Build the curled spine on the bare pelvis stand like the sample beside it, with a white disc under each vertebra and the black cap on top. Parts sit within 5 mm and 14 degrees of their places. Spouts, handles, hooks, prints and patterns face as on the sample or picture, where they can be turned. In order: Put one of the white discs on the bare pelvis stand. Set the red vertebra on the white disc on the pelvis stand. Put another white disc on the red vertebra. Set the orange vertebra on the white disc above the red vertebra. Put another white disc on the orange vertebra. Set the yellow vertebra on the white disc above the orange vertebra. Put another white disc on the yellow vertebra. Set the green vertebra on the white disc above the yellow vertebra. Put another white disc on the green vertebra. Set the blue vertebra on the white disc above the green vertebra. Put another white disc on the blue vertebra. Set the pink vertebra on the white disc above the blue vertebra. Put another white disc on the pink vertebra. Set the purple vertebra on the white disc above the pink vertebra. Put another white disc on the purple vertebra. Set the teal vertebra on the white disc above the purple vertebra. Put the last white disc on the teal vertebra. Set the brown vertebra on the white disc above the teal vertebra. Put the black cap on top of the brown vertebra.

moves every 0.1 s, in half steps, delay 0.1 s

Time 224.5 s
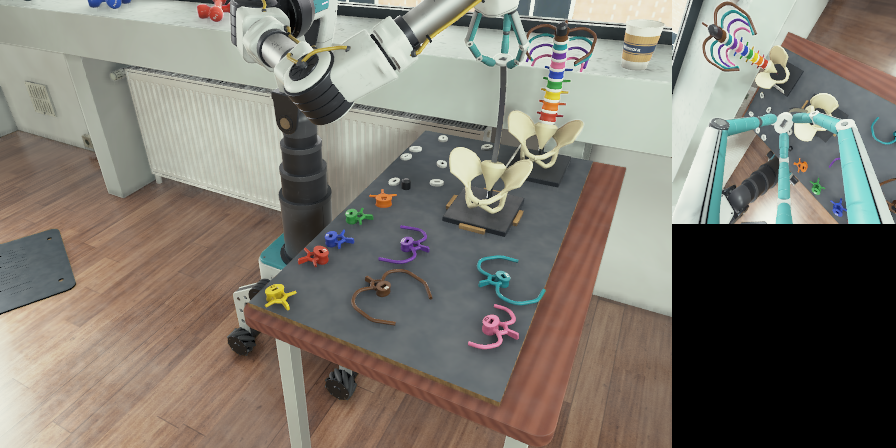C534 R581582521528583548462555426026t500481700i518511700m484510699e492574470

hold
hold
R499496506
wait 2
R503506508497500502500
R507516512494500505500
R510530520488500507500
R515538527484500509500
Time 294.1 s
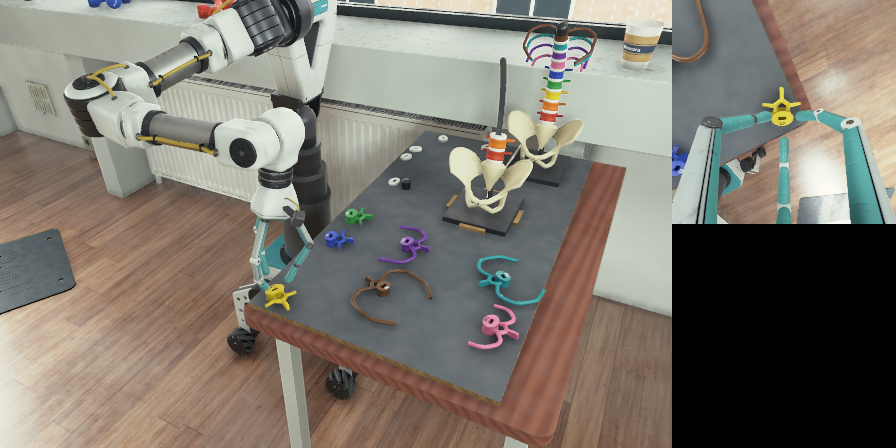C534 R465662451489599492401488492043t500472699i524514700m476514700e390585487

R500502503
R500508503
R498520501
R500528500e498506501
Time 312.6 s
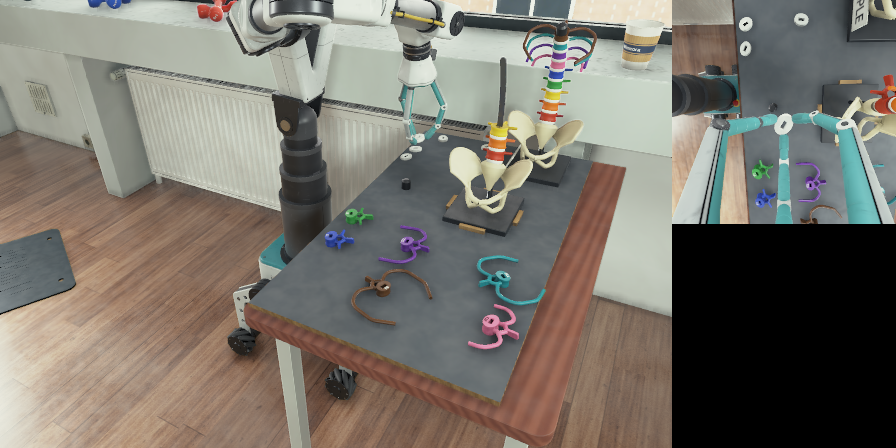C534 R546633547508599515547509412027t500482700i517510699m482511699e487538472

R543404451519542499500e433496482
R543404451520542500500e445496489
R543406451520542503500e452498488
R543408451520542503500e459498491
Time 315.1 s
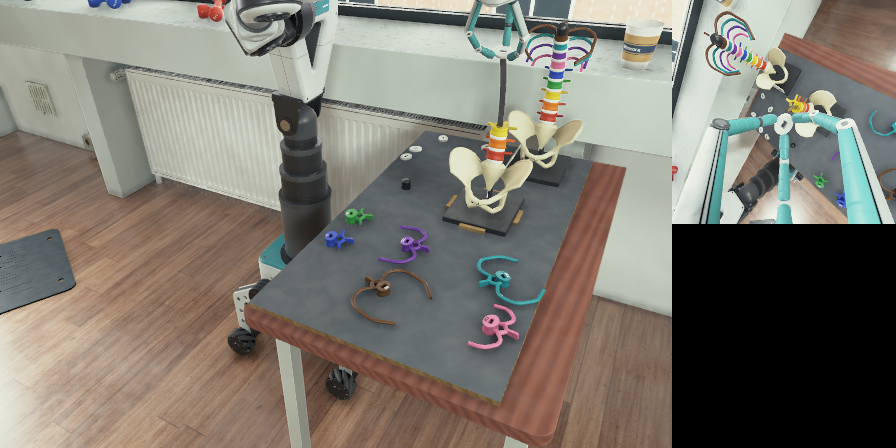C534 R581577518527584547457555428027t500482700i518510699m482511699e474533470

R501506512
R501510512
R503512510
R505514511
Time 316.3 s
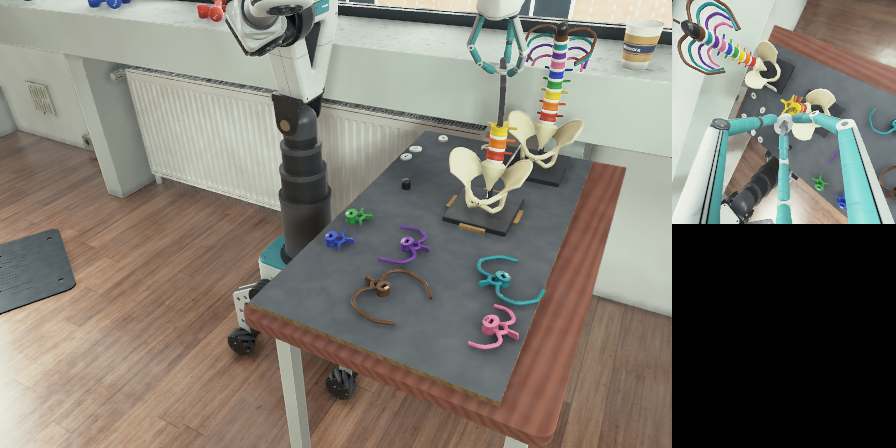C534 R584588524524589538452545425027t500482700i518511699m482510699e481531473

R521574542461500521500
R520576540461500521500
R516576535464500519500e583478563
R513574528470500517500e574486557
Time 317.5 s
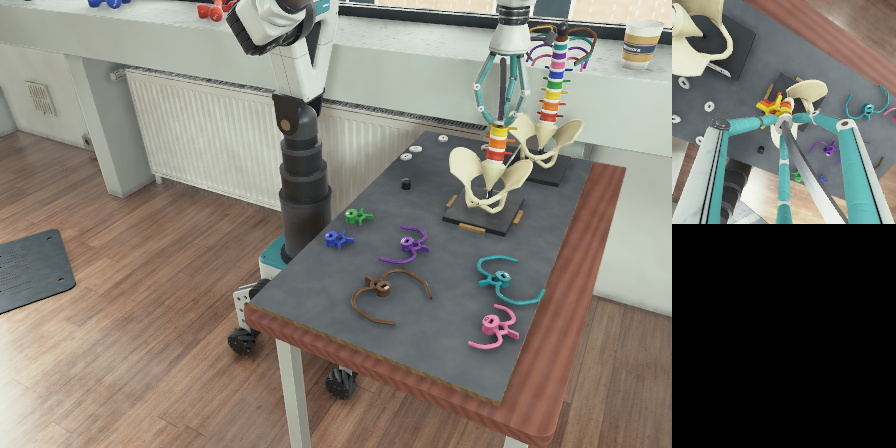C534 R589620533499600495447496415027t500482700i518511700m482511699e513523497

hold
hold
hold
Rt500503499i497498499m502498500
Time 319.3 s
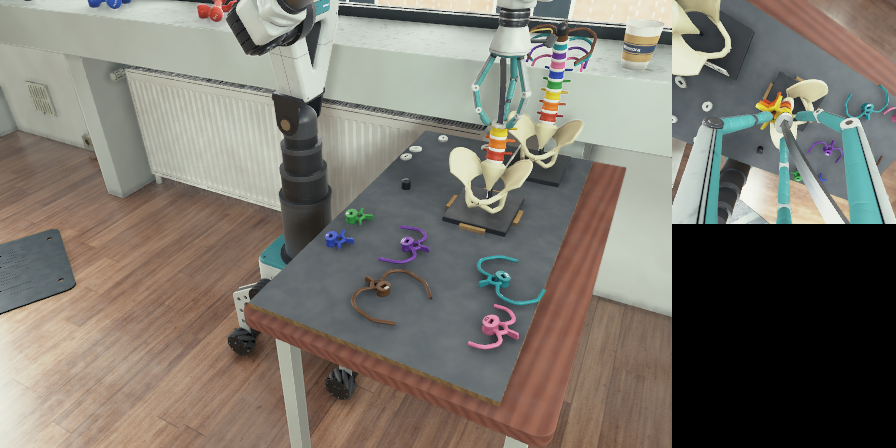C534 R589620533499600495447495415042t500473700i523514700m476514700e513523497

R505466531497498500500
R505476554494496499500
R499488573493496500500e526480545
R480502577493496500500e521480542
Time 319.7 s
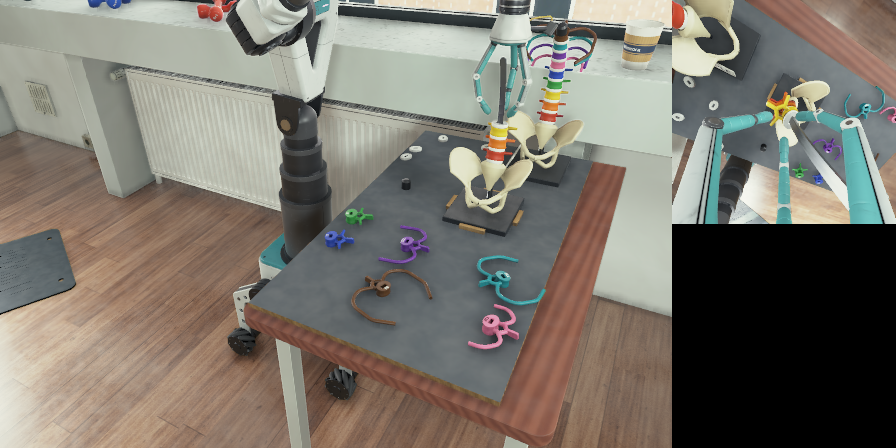C534 R589615538499600493448494415042t500473700i523514700m476514700e514521499

R458514571493498500500e508478531
R428530550493500500500
R406540527
R386550504496502501500
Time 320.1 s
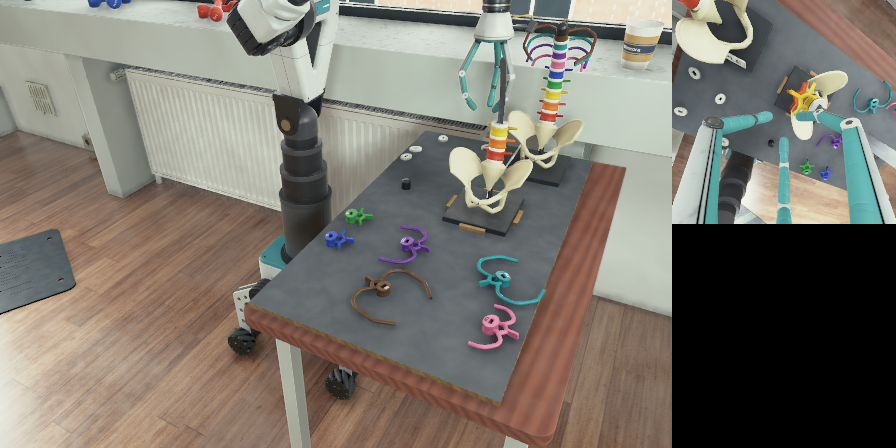C534 R582618549499599488449490414042t500473700i523514700m476514700e516517506

R379554484
R377556471498504501500
R378558463498504501500e446522433
R379558457498504501500e443534425
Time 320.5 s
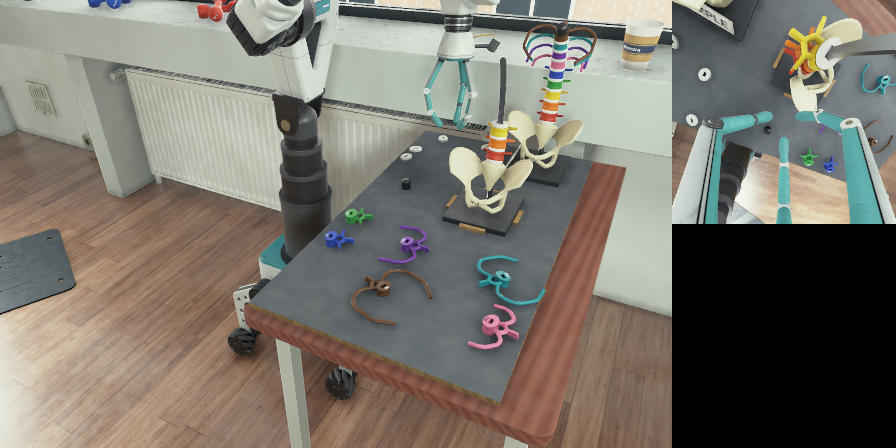C534 R562627546499599487448489415042t500473700i523514700m476514700e508515499

R381558453498504501500e440554415
R382556450498504501500e433570408
R383556449498504501500e424580407
R385558448498506501500e414592407
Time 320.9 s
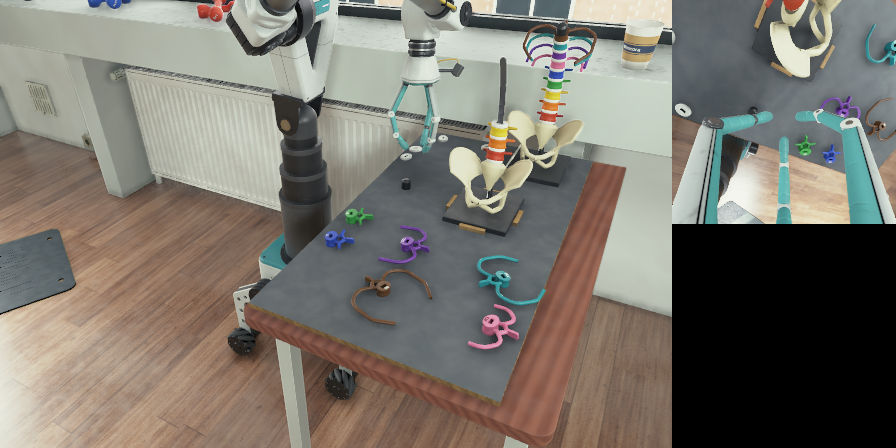C534 R542637537499599486446488417042t500473700i523514700m476514700e498522486

R385558445e405590418
R387560447498506501500e393596422
R388560448e379602430
R395558451500504500500e369606443
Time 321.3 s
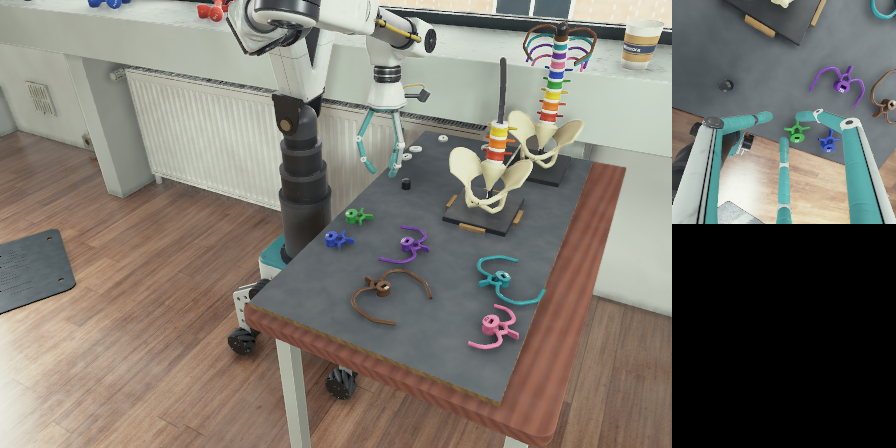C534 R522648527499599486444488418042t500473700i523514700m476514700e482537471

R405556455498504501500
R424550464498504501500
R442546475e411576483
R465538486e433570487
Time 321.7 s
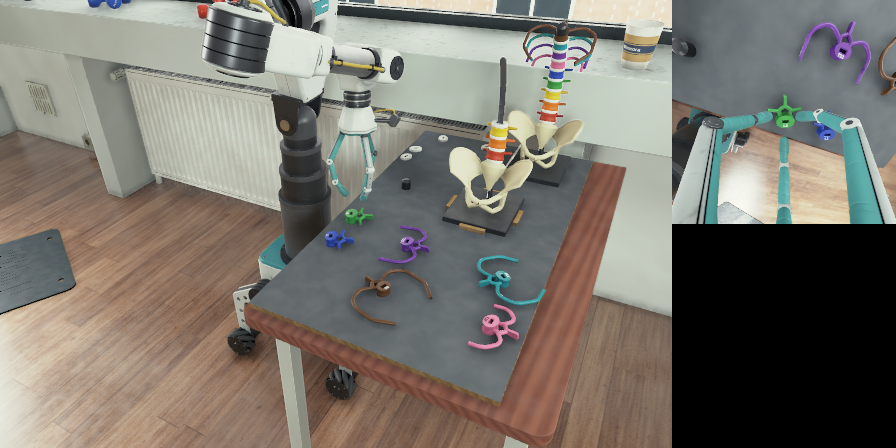C534 R507658520499599486442488420042t500473700i523514700m476514700e462552463

R481528494e457556492
R493514498
hold
R500500503
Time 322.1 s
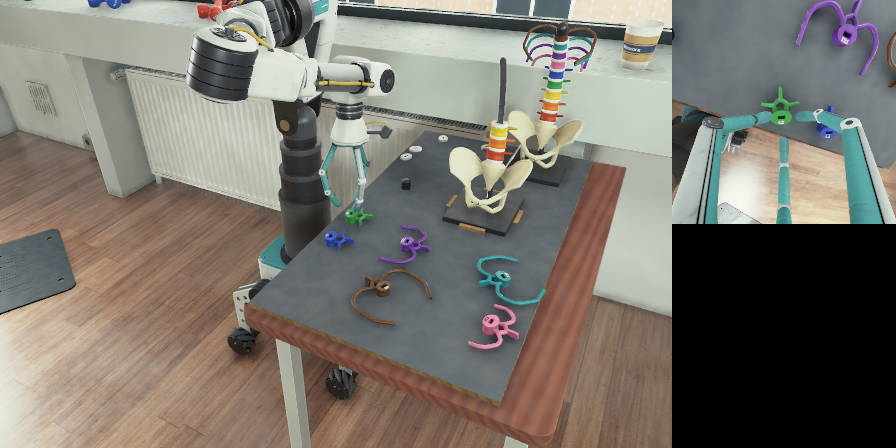C534 R503662518498599486442488420042t500473700i523514700m476514700e455561461

hold
hold
R502504503
R502510503
R502520503
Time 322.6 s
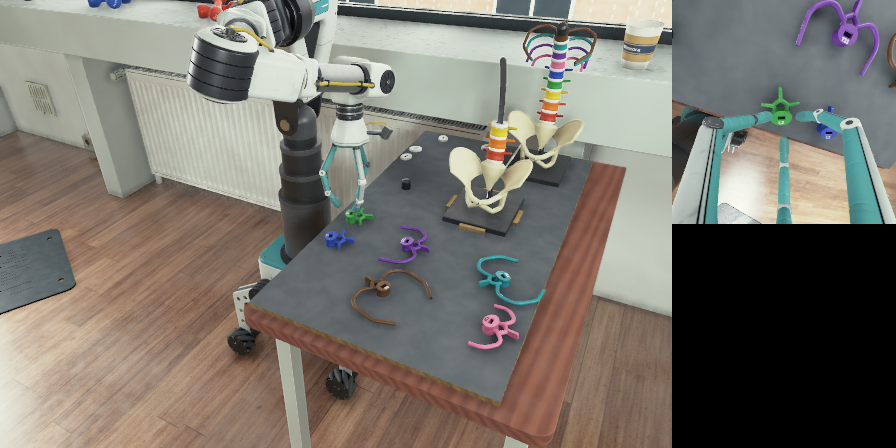C534 R503663518498599486442488420042t500473700i523514700m476514700e455561461

R502528503499498498500
R502530503
R501528504
R500520503500500500500
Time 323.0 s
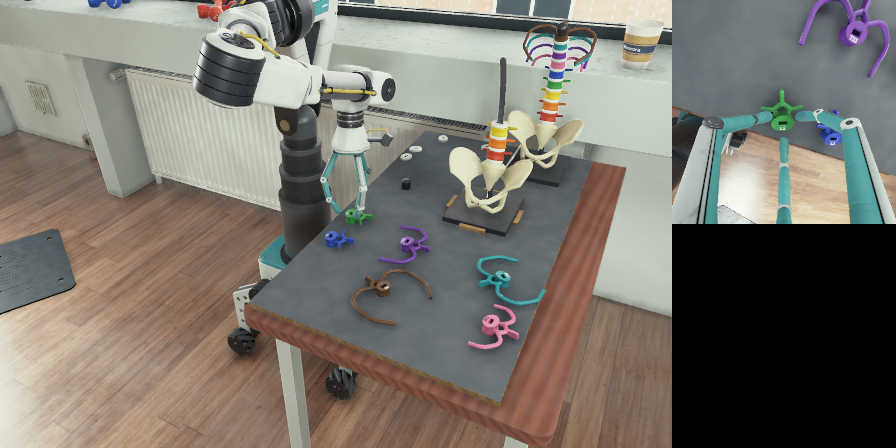C534 R504668518499599486442487419042t500473700i523514700m476514700e457563461

R500514503
hold
hold
hold
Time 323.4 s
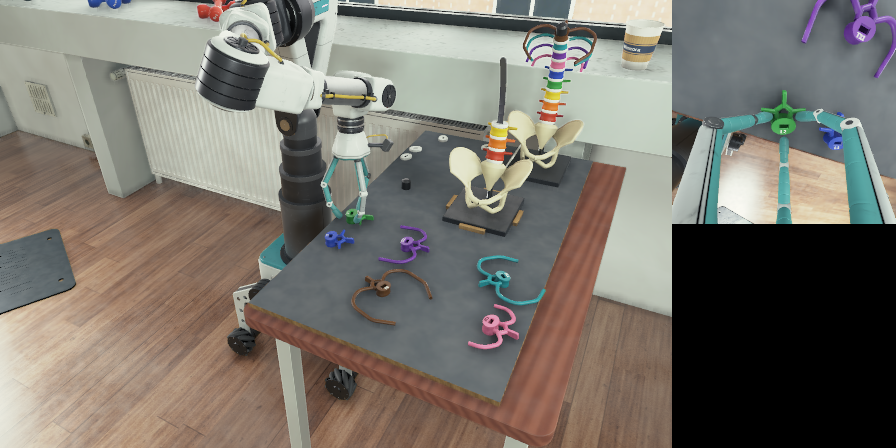C534 R504670518498599486442488419042t500473700i523514700m476514700e458565461

hold
Rt500506500i495497500m505497500
hold
Rt500506500i495497500m505497500
Rt500501500i499499500m505497500
Rm505497500
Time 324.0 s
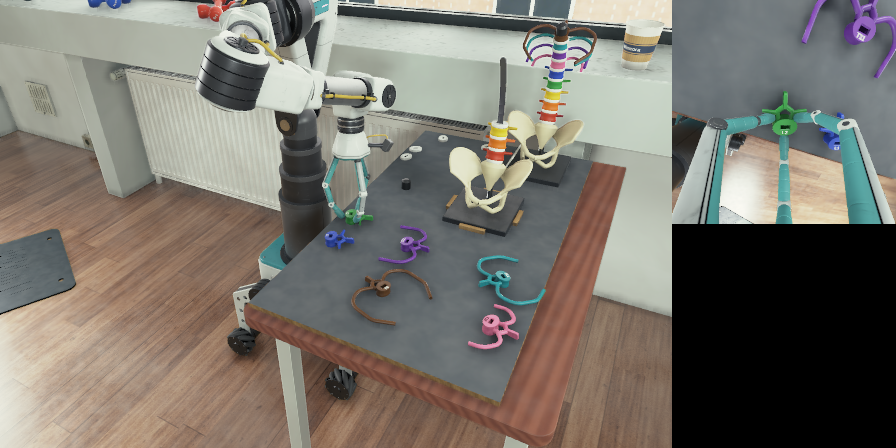C534 R504670518498599486442488419032t500478700i519512700m481511700e458565461

Rt500504499i496497499m503498499
Rt500509497i490494497m506496497
Rt500511497i487493496m509495496
Rm509494497
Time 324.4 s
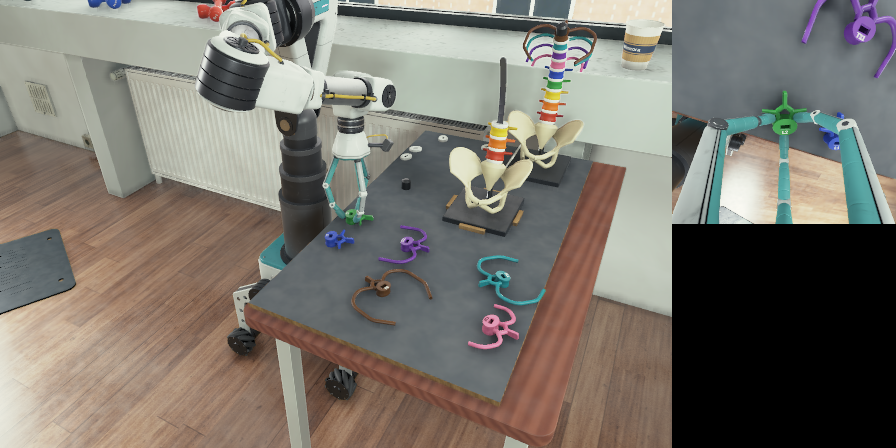C534 R504670518498599486442488419030t500479700i519512700m483510700e458565461

Rt500508498i489492496
hold
Rm510494497
hold
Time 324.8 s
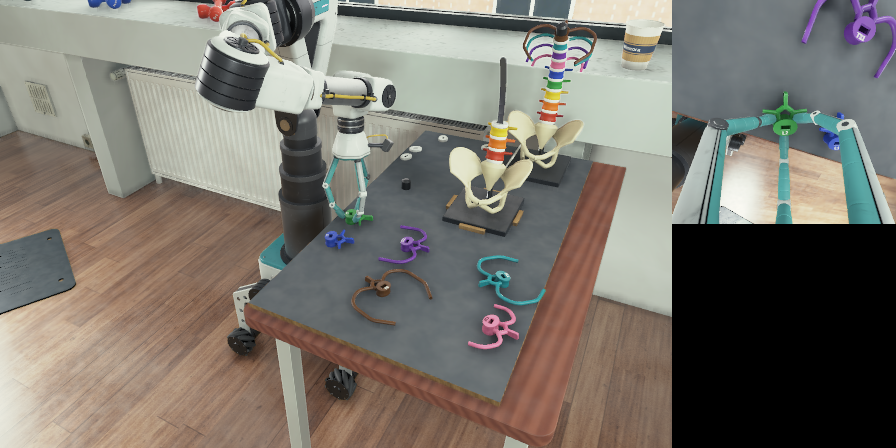C534 R504670518498599486442488419029t500480699i519512700m483510699e458565461

hold
R500488503
R500474503
R507448502502496499500
R516424501503492498500e460468502
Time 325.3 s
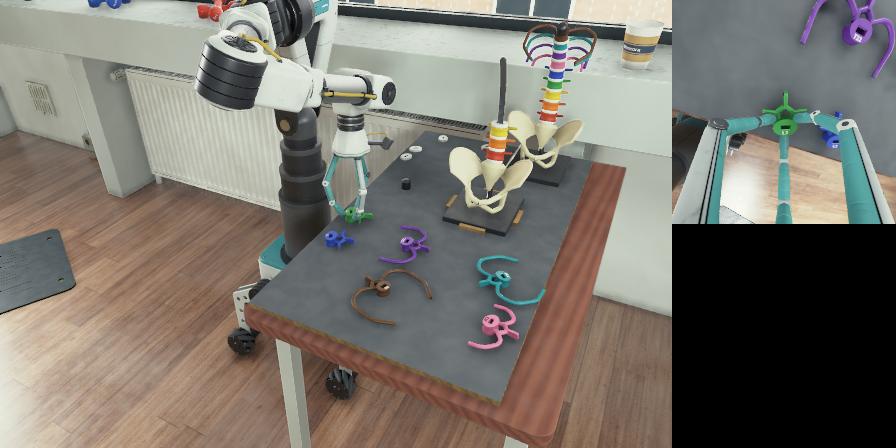C534 R504668518499599486442488419028t500480699i519512700m483510699e458564461

R534402500508484497500e452462503
R552386497511476495500e448462503
R569382496514468492500e450468507
R578380495515464489500e458468504
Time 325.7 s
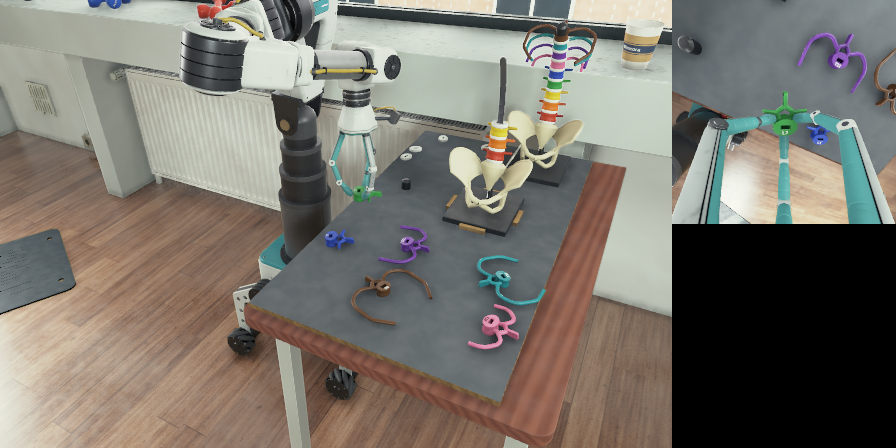C534 R510652518502600491450493413028t500480699i519512700m483510699e452558462

R582382494515460487500
R584384493515460487500t500510497i487491495m512494496
R584386493514460485500t500511497i485490495m514493496
R584388493514460485500m514492495
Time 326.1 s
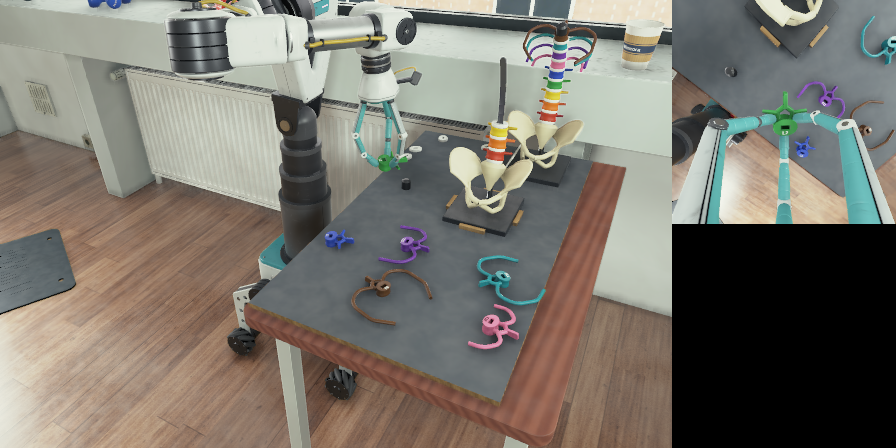C534 R525632517510599501471504404028t500480699i518512700m483510699e448553463

R585386495513458483500t500511497e507480502
R585388495511458482500e514474505
R588388495510460480500
R588388495511460477500
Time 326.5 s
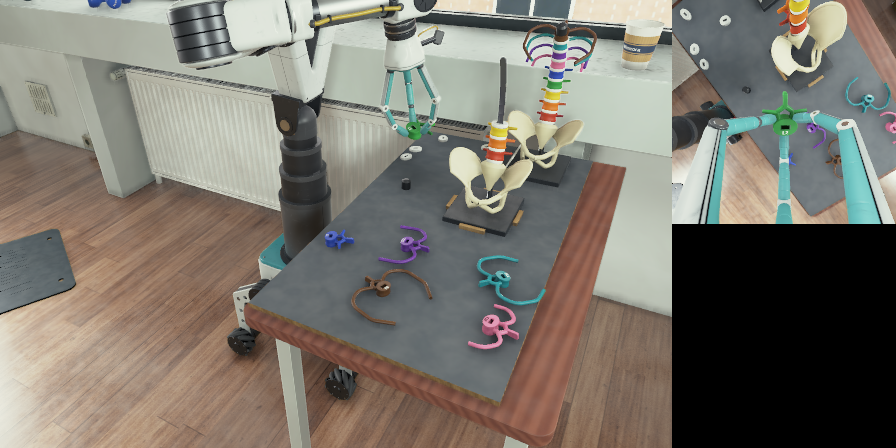C534 R540613516518598512496513401028t500480699i519511700m483510699e450549463

R588390495511460477500
R587390493509460476500
R588390495507460475500e539480506
R588392495505462474500
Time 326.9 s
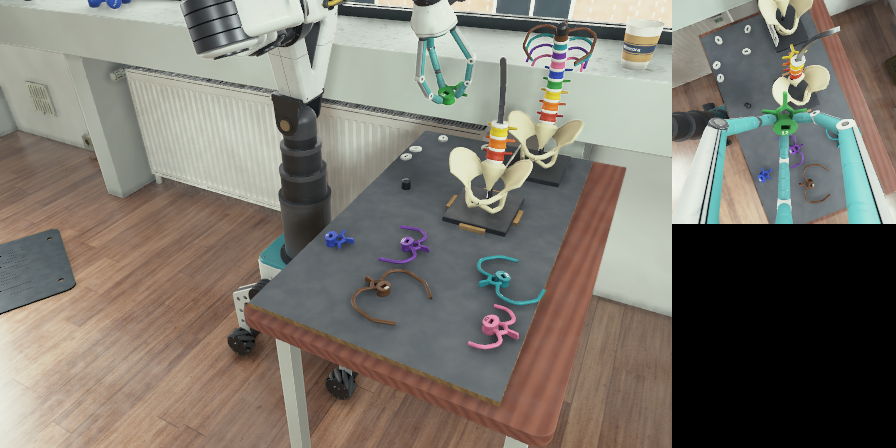C534 R556594515526594523521518404028t500480699i519511700m483510699e456545464

R585398497505464474500
R579410499504468475500
R568428502503472478500
R558446507501478482500
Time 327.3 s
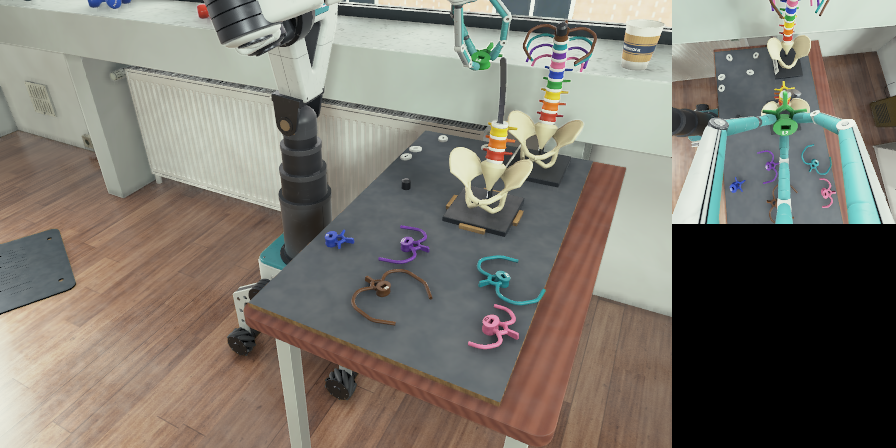C534 R571578515533589532543516411028t500480699i519511700m483510699e465541466

R544474512502484486500
R533494518501490492500
R521510519
R513514518500498497500i484491494m514493495
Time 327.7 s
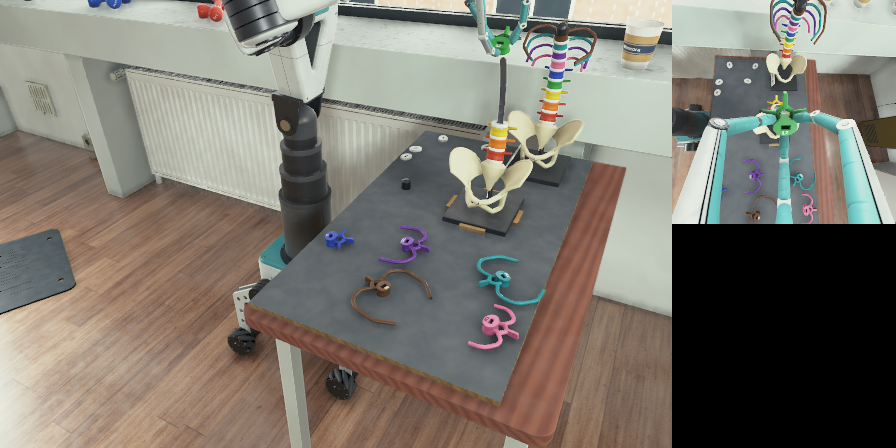C534 R578573517536586536552514416028t500480699i519511700m483510699e471541467

hold
R500504507
hold
hold
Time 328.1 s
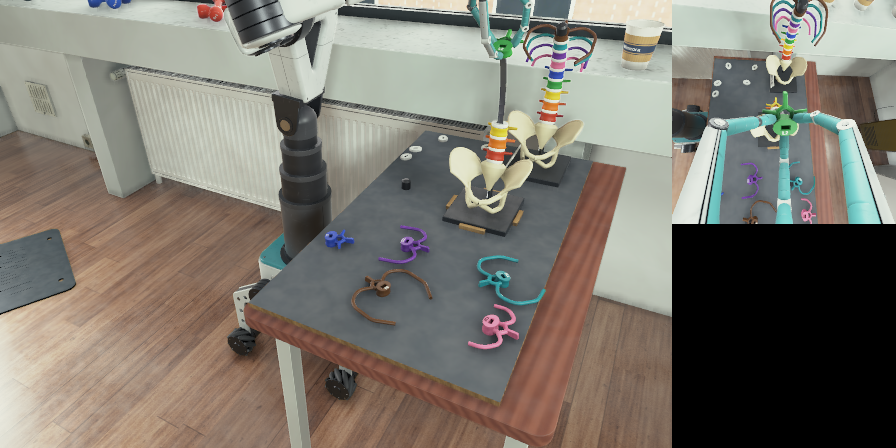C534 R580575518537585537553513416028t500480699i518512700m483510699e472542467

R498502504500502497500
R499506506500504497500
R500510507e490504497
R503510510e496504498
R504510512e497500500
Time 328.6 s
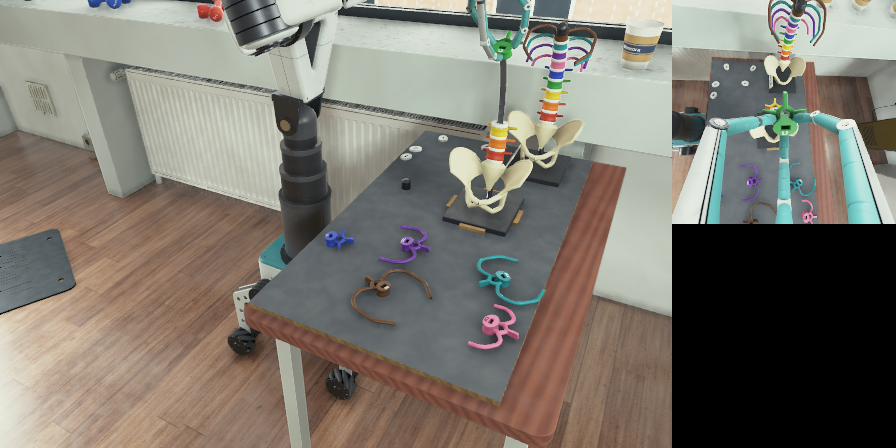C534 R580576518539585537552513415028t500480699i518512700m483510699e471543466

R504510512
R504512512
R505516514
R507522517498500501500
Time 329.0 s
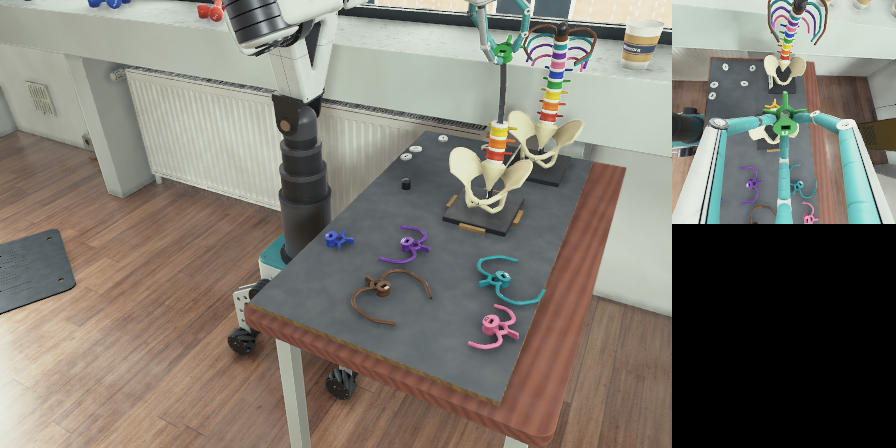C534 R581578520539585536552513415028t500480699i518512700m483510699e472542467

R508528521494500502500
R513536528489500505500
R515546534483500507500
R518558539478500511500
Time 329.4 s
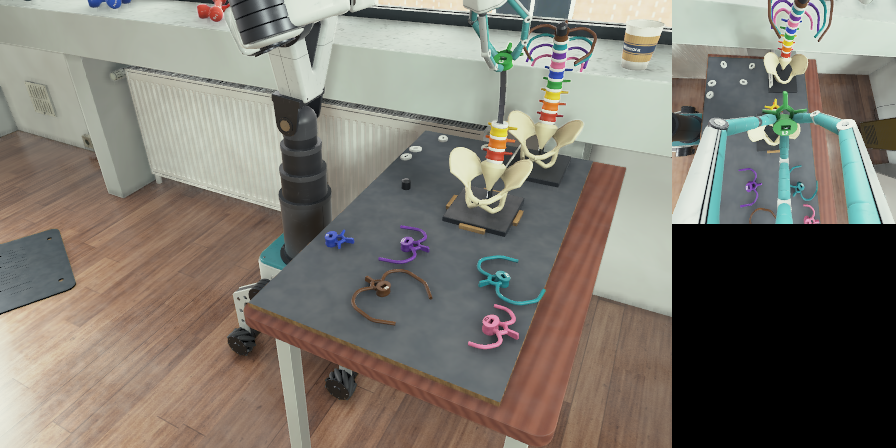C534 R582583522538586534551511415028t500480699i518512700m483510699e474542467

R521568542474502512500
R521574542469502512500
R517576540468502511500e564474533
R515576534471502511500e565480534
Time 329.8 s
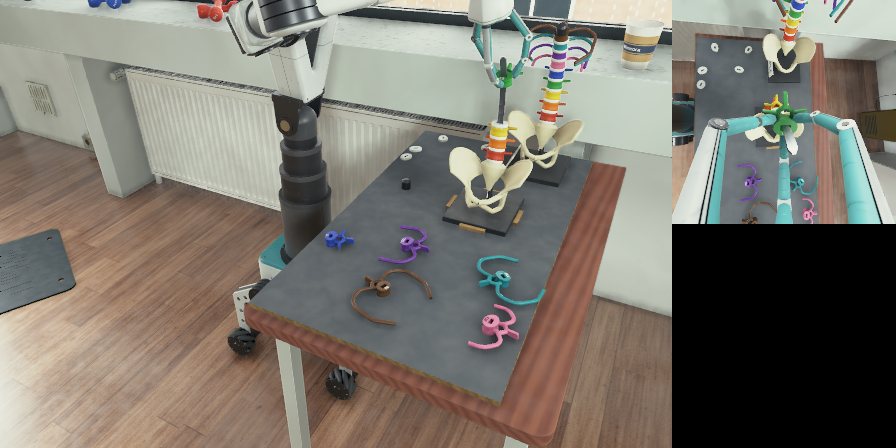C534 R585595528532592522551503414028t500480699i518512700m483510699e485539471

R511570529474502512500e559482533
R509564523478500511500e555490531
R509556518480500510500e551496529
R506546515484500509500e541502522
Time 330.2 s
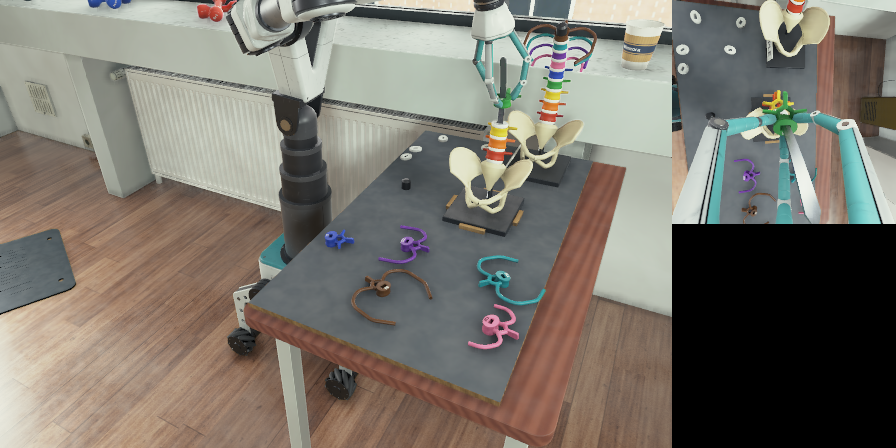C534 R587608532525597506550493414028t500480699i518512700m483510699e496535477

R504536512488500507500e533504518
R502526509491500504500e521502512
R502518506492500503500
R501508504
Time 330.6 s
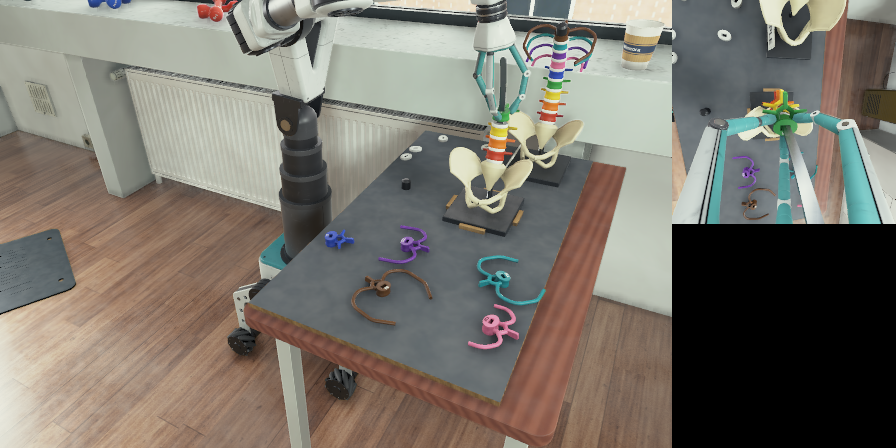C534 R588616533521598498551488415028t500480699i518512700m483510699e502535481

hold
hold
hold
Rt500508498i488493496m511494496
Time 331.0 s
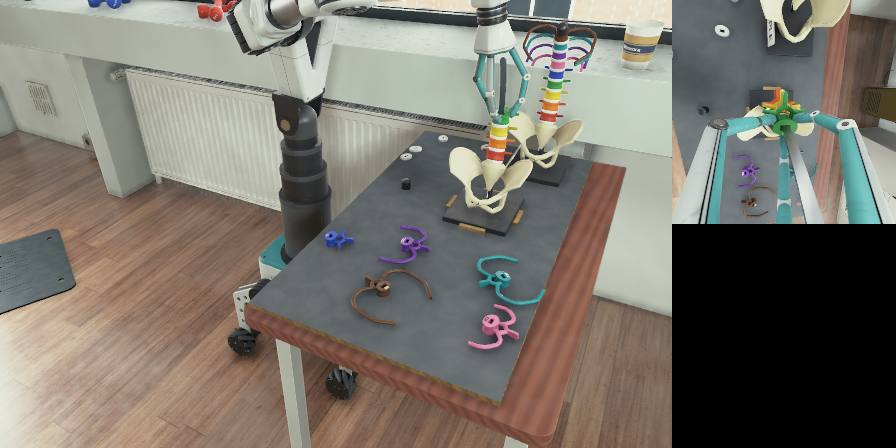C534 R588617533520598497551487415028t500480699i518512700m483510699e504535482

R500498503t500503499i496498499m504498499
R498500504t500499500i501500500m499500500
Rt500499500i501500500m499501500
Rt500498500i501501500m499501500
R500498503t500498500i502501500m498501500
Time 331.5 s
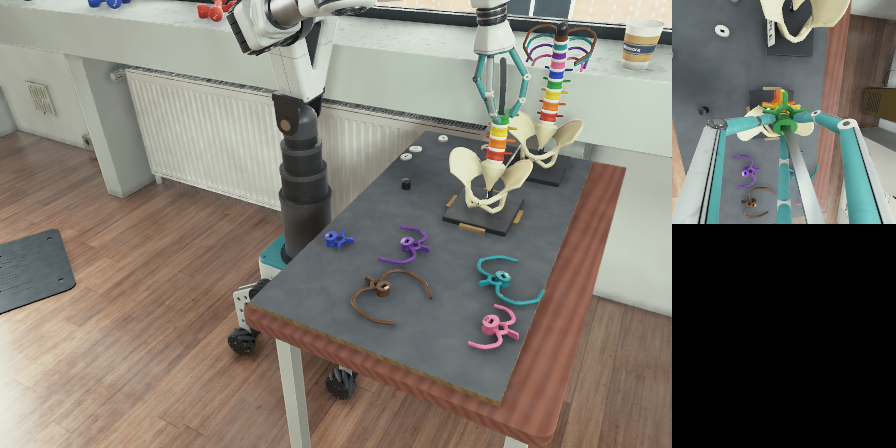C534 R588617533520598497551487415032t500479699i520512700m482511699e503535482

Rt500494500i504502500m495503500
hold
Ri502500500
Rm499500500
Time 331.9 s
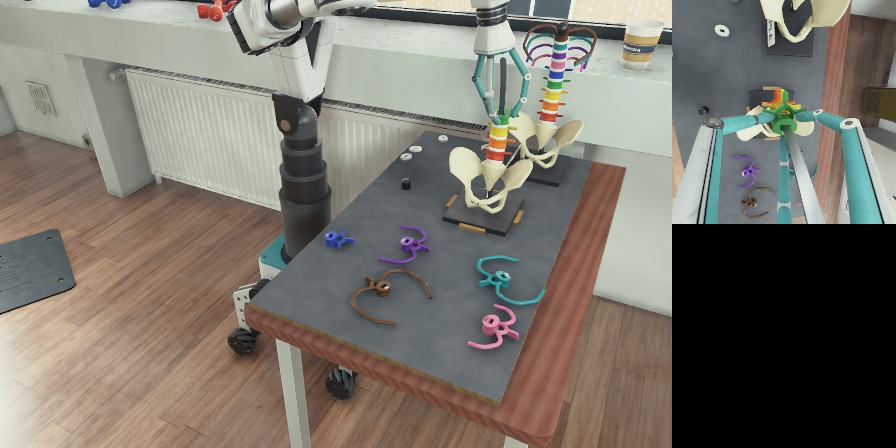C534 R588617533520598497551487415040t500474699i523514700m477514700e503535482

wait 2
R498488504t500498500i502499499
R498478504
R494470509500504500500
R490472517503508500500
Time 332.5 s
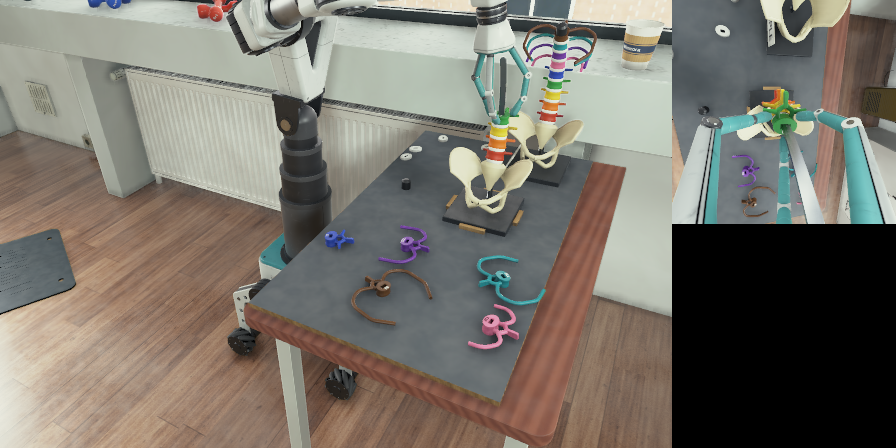C534 R588616533520598497551487415043t500472699i524514699m476514700e503535482

R485486533504516502500t500501500i499500501
R481502549504524502500
R481520566505532504500
R482532580507540502500
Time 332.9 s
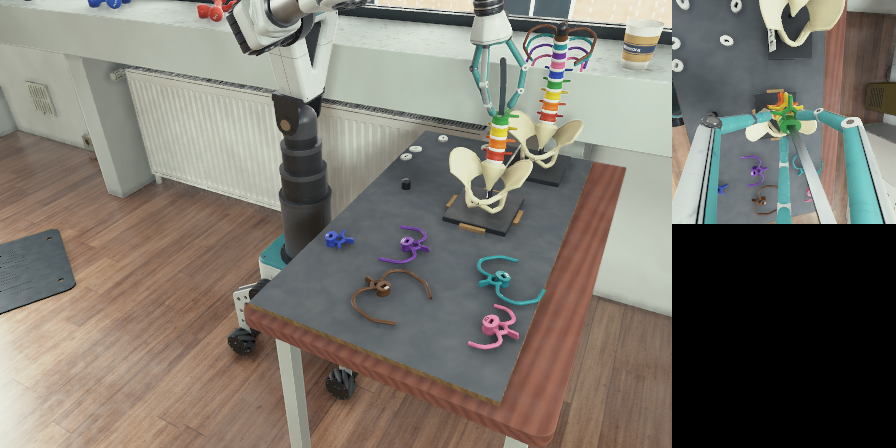C534 R586613537519598497544489411043t500472699i524513700m476514700e504533484

R485542585508544504500e546494539
R488550585509546506500
R493554585508546507500
R494558584508546507500
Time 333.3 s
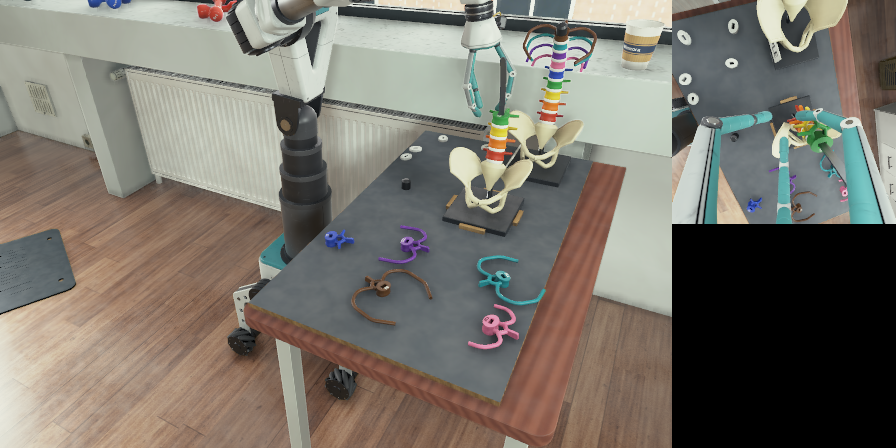C534 R583620550516599497521493403042t500472699i524513700m476514700e511531490

R500562582506546505500
R501564579506546505500
R502566578506546505500
R502566578508546507500
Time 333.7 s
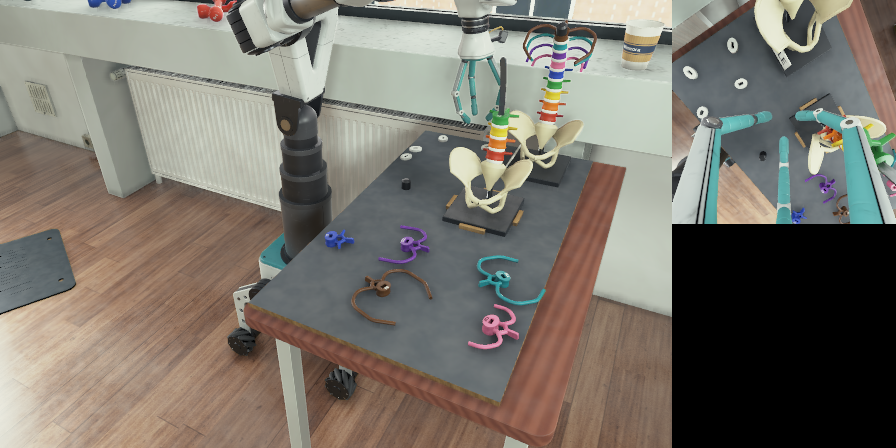C534 R583631564511599497494497400042t500472699i524513700m476514700e522534499

R504568576508546507500
R504570576505546506500e553534558
R506572575505544506500e553538563
R506572575503544508500
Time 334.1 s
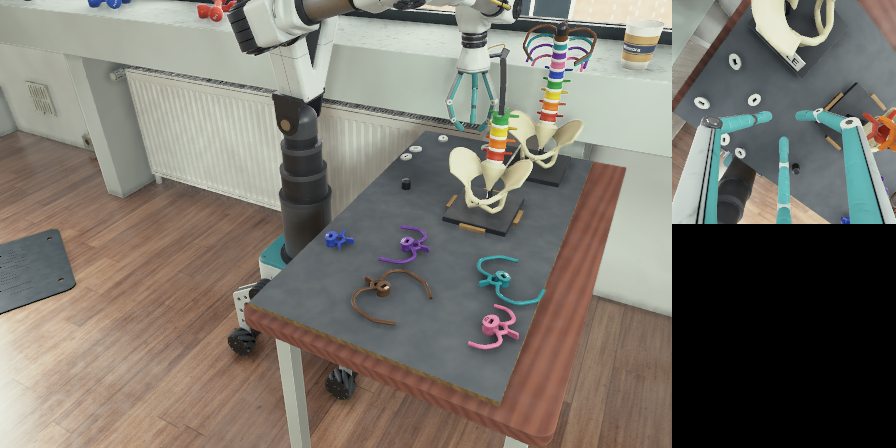C534 R583642577506600498468501405042t500472699i524513700m476514700e532540509

R506572570505542506500
R503570562502538506500
R504564549502530503500
R501556539501522502500
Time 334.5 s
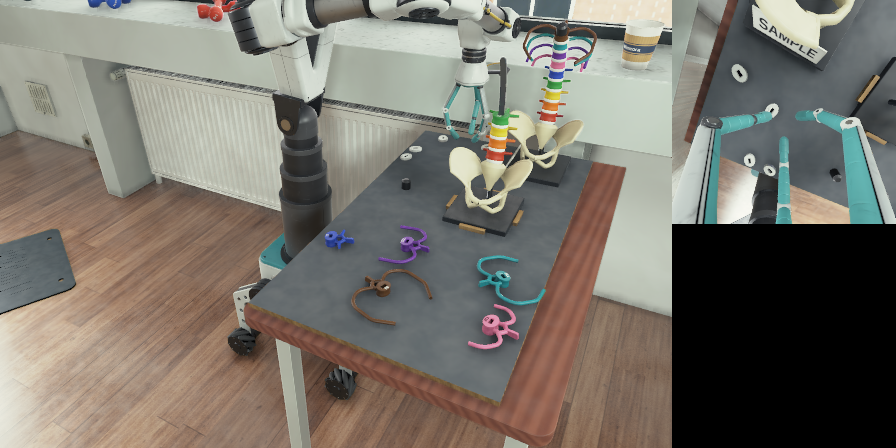C534 R584655588501600499445500416042t500472699i524513700m476514700e540547520

R501544524501514502500
R499530513
R499516506
hold
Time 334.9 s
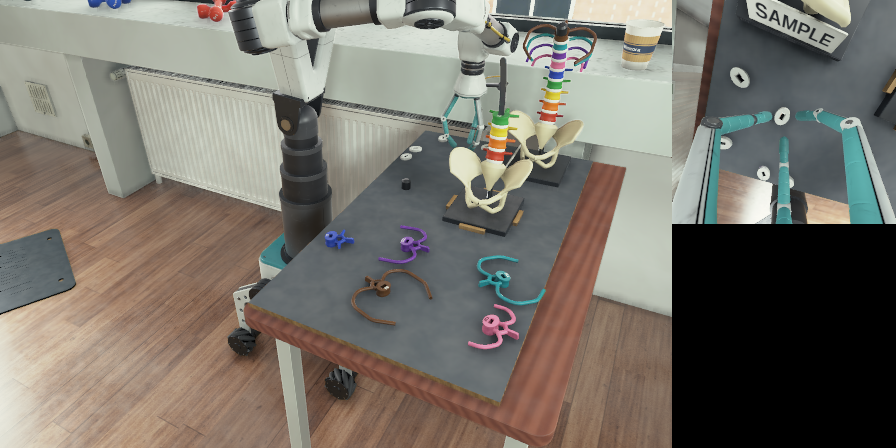C534 R584664593500600500437500423042t500472699i524513700m476514700e543552524

R498500501
hold
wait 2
R500504503
R500512503
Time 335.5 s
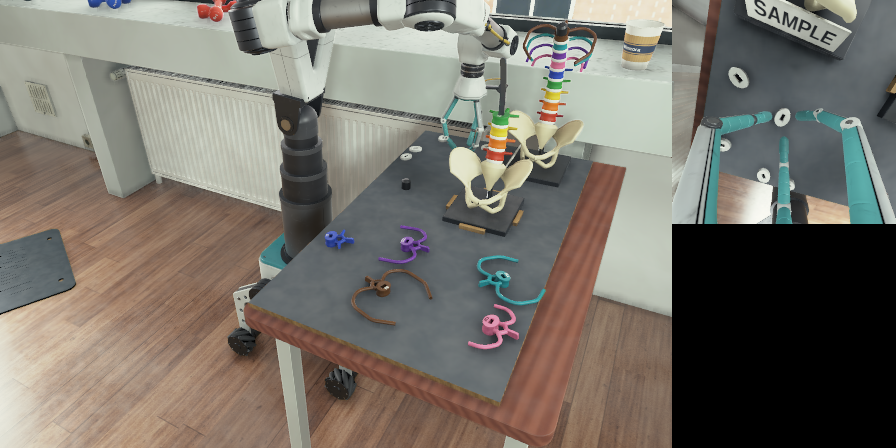C534 R584665593500600500437500423042t500472699i524513700m476514700e543553524

R500524503
R498530504
R498530504
R500524503
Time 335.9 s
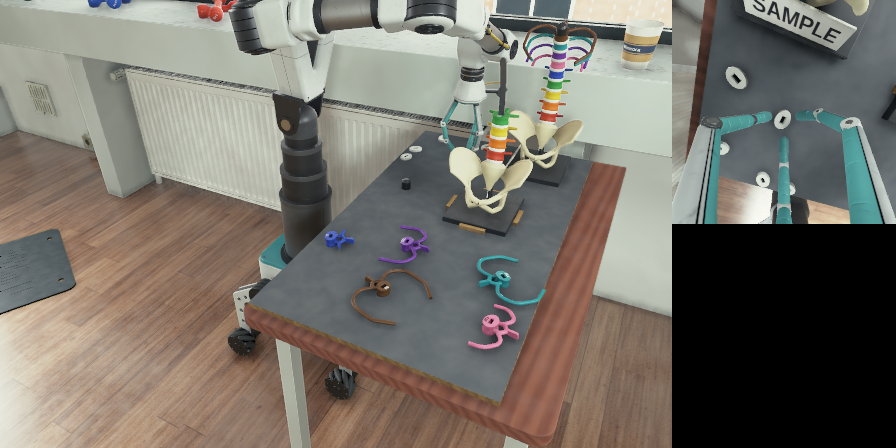C534 R584668593500600500437500423042t500472699i524513700m476514700e544555525

R500516503
R500510503
hold
hold
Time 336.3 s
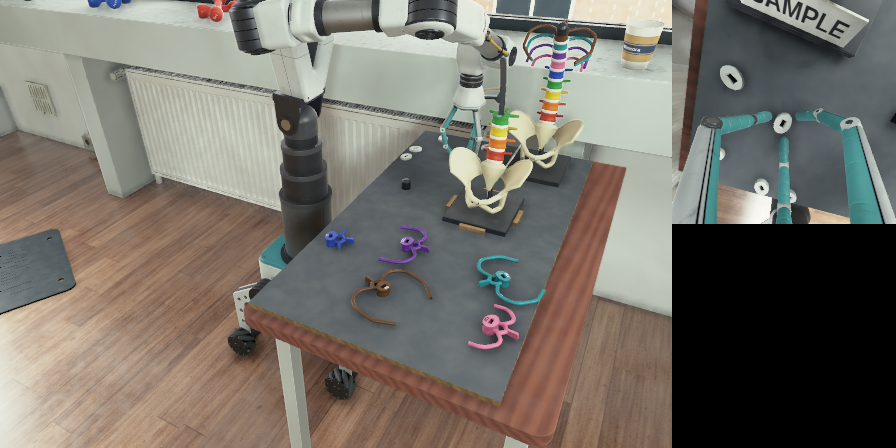C534 R584671594500600500437500423042t500472699i524513700m476514700e544557525

hold
Rt500502500i497499500m503499500
R498500501t500505500i495497500m504497500
Ri495497500m504497500
Rt500505500i495497500m504497500
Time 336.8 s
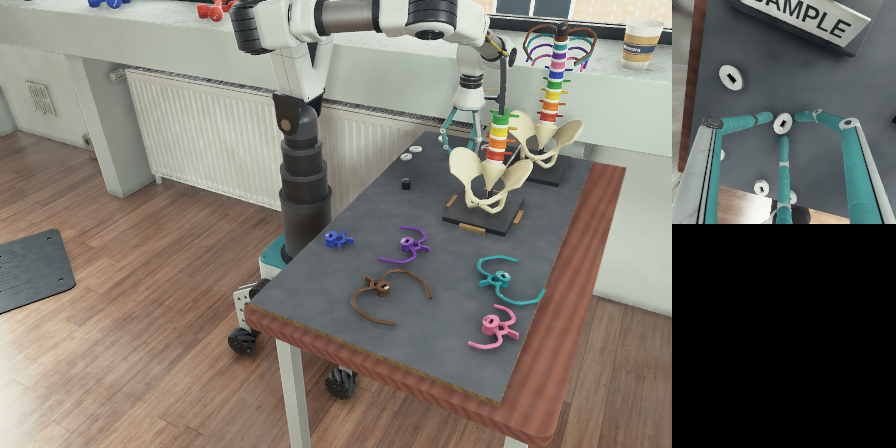C534 R584672594500600500437500423037t500475699i521512700m479512700e544558526

Rt500505500i495497500m505498500
Rt500505500i494497499m505498500
Rt500499500i494497499m500499500
Rt500501500i497499499m502498499
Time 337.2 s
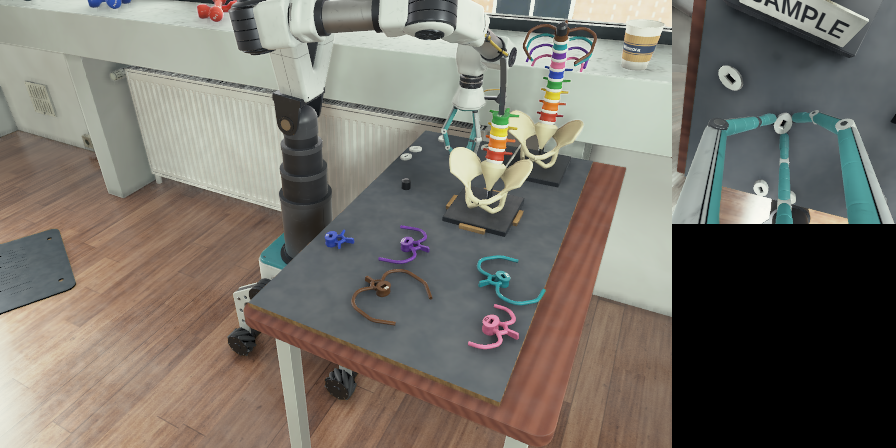C534 R584672593500600500437500423028t500480700i518510700m483511700e544558525

Rt500504499i495498499m504496499
Ri496498499
R500500503m505497499
hold
hold
